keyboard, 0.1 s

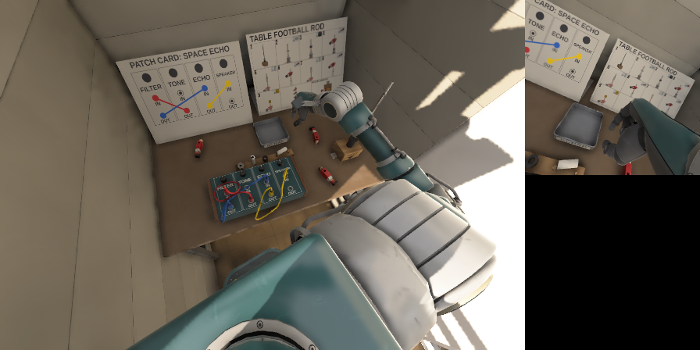R 113 508 481, -23 97 7, -18 -11 98, 9, tips 15 29 124, 16 62 124, 7 43 73, -10 40 65, -21 39 58. Head -30 63. Camera 1398, 0 89 45, 100 0 0

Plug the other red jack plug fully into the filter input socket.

> a3 f7 s4 k1 q2 j2 z4
